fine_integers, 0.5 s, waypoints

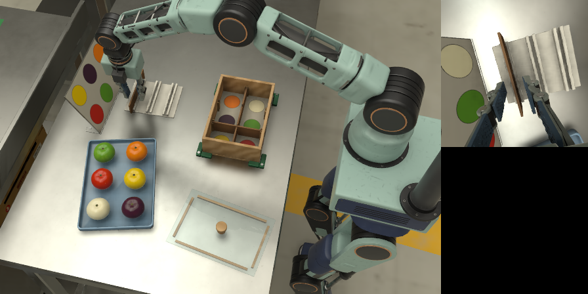R 695 -106 46, 1 -15 -99, -100 -8 0, 34. Base. Camera 200 723 1174, 15 -53 -84, -96 -27 0
69531,-10582,4616,22286,-20596,1606,3399,0,0,0

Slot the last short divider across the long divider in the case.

69549,-10608,4636,22383,-20506,1635,0,-3,-8,0
